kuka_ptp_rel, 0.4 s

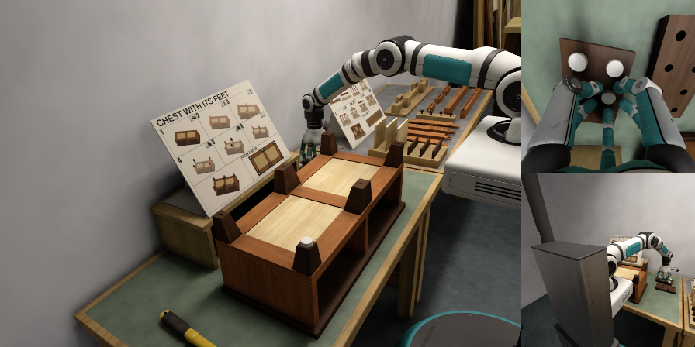R joints 13 76 48 0 56 -145, 752 -160 777, 0 0 -100, -67 74 0, 37, tips 0 -26 146, 25 -8 146, 16 21 146, -16 22 146, -26 -9 146. Torso joints 714. Base. Camera -42 982 1457, 62 -64 -46, -75 -65 -11

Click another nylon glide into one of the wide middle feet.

PTP_REL {A1 -0.01, A2 0.63, A3 -0.58, A4 0.00, A5 -0.02, A6 0.01}
GRIP(24.0)
SET_thumb({thumb_x 0.0, thumb_y 3.8, thumb_z 0.0})
SET_index({index_x -3.4, index_y 0.9, index_z 0.0})
SET_middle({middle_x -1.9, middle_y -2.9, middle_z 0.0})
SET_ring({ring_x 2.2, ring_y -1.4, ring_z 0.0})
SET_little({little_x 3.4, little_y 2.0, little_z 0.0})
